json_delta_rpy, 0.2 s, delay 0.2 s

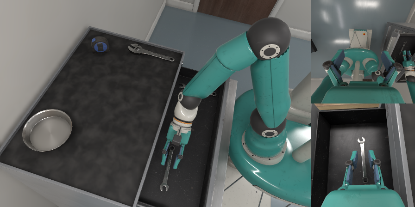R 249 -467 918, 67 0 -74, 0 -100 0, 30. L 436 -49 1208, 0 0 -100, 0 -100 0, 96. Camera 540 -495 1687, -55 -9 -83, -28 96 8

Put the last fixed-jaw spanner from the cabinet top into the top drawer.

{"right": {"position": {"x": 0.8, "y": 0.0, "z": 44.0}, "rotation": {"roll": 0.2, "pitch": 0.2, "yaw": 0.3}, "grip": 0.72}}
